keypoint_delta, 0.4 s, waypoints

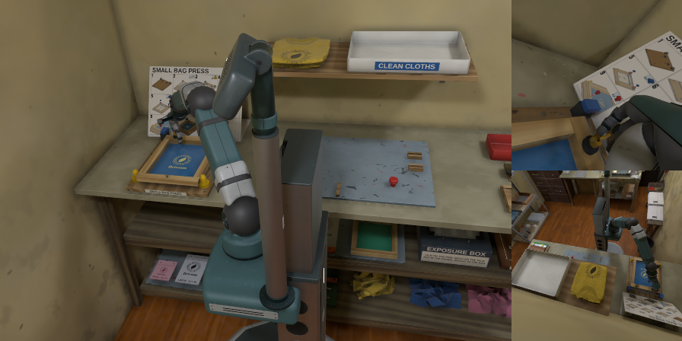R -389 925 1616, -3 100 7, -39 -7 92, 47, tips 15 4 123, 15 89 124, 6 44 75. Base. Camera 1004, -4 57 82, 100 7 0

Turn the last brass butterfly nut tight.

R519501497496499503503500496t500500500i501500501m500500501
